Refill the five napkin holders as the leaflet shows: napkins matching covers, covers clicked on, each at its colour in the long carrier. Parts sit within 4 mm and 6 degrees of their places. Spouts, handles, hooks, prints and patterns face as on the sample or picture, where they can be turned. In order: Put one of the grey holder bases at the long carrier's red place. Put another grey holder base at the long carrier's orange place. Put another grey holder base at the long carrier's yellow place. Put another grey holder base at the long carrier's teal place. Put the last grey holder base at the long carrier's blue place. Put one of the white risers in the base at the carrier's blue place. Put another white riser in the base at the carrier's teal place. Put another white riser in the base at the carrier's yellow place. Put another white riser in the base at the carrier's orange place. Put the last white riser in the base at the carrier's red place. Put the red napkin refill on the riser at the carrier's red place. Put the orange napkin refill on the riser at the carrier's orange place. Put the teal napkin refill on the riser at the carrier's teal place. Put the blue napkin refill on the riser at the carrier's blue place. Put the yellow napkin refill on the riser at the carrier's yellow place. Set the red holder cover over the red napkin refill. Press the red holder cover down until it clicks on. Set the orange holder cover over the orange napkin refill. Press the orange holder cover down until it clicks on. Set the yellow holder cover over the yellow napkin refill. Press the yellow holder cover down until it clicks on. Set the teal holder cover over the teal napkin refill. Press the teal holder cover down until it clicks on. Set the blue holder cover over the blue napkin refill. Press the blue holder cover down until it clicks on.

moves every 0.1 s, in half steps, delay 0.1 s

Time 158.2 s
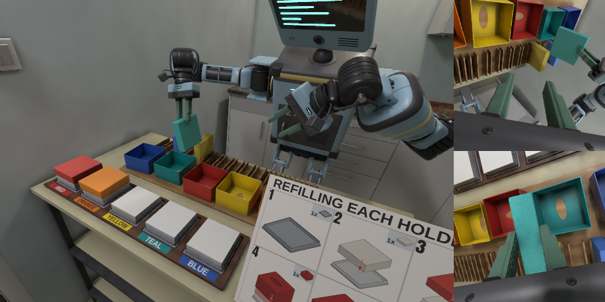C529 R464574433506591460414525545028e462546532 L536556384449569551438429533038e631551373

R491510384488500482500
R490520386488502482500
R490524386488502482500
R489530388489500480500
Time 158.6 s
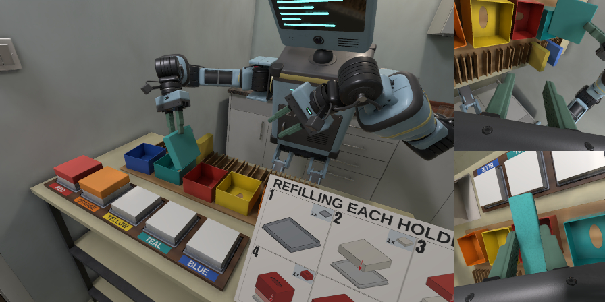C529 R462577409518586453419540543028e459548511 L536556384449569551438429533038e631551373

R489530388489500480500
R489530388488502482500
R490530390490502483500
R489534403490502483500
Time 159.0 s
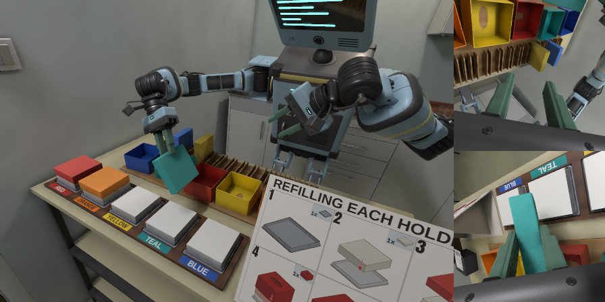C529 R460583384530579446426555539028e463553490 L536556384449569551438429533038e631551373

R492540419489502485500
R494548450491502485500
R496552477492500488500
R496540494494500493500
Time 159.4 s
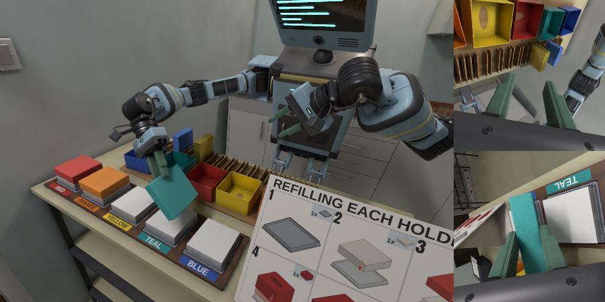C529 R459592370539571441434566536028e470558472 L536556384449569551438429533038e631551373

R498522499497502497500
hold
hold
hold
